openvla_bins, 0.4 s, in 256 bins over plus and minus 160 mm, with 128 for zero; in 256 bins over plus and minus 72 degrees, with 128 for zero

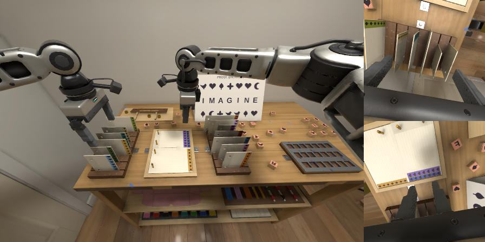R 13 -16 474, -3 76 65, -2 -65 76, 29. L -256 25 393, 0 76 65, 2 65 -76, 110. Base. Head -2 40. Camera 431, 0 -76 -65

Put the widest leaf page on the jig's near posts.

196 112 139 128 115 142 47 128 128 128 128 128 128 255 128 128 128 128 128
